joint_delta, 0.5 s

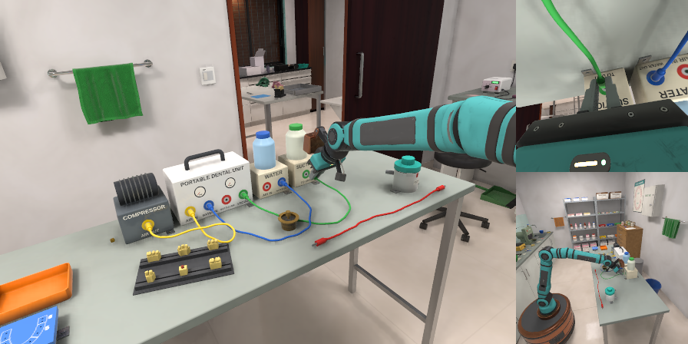R joints -7 15 91 9 34 -14, 932 127 54, 61 17 -77, -26 97 0, 13. Camera 37 513 496, 90 -19 -39, -24 -97 -8

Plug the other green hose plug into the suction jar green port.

R499503499505499492487
